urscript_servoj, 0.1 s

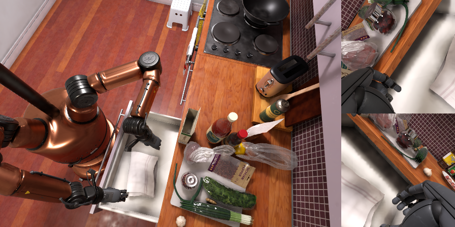R joints -33 47 -13 110 -78 -14 57, 461 103 904, -5 13 -99, 67 74 6, 36, tips 13 15 104, 18 64 105, 4 64 105, -11 64 103. L joints 87 64 97 134 -104 91 86, 361 325 928, -18 -13 -97, -76 -62 22, 50, tips 8 11 102, 12 -67 105, 5 -37 62, -8 -34 56. Torso joints 94. Camera 549 261 1833, -29 24 -93, 52 85 6
servoj([-0.5751, 0.8121, -0.2290, 1.9271, -1.3541, -0.2376, 0.9975]) # right
rq_move(141) # right
set_thumb([0.013, 0.015, 0.104]) # right
set_index([0.018, 0.064, 0.105]) # right
set_middle([0.004, 0.064, 0.105]) # right
set_ring([-0.011, 0.064, 0.103]) # right
servoj([1.5172, 1.1247, 1.6971, 2.3468, -1.8216, 1.5875, 1.5031]) # left
rq_move(95) # left
set_thumb([0.008, 0.011, 0.102]) # left
set_index([0.012, -0.067, 0.105]) # left
set_middle([0.005, -0.037, 0.062]) # left
set_ring([-0.008, -0.034, 0.056]) # left
set_torso([0.094])

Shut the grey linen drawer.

servoj([-0.5797, 0.7808, -0.3027, 2.0597, -1.0300, -0.4157, 0.6743]) # right
set_thumb([0.012, 0.015, 0.105]) # right
set_ring([-0.011, 0.063, 0.102]) # right
servoj([1.5161, 1.1245, 1.6953, 2.3477, -1.8231, 1.5879, 1.5049]) # left
rq_move(96) # left
set_thumb([0.008, 0.011, 0.103]) # left
set_middle([0.005, -0.037, 0.063]) # left
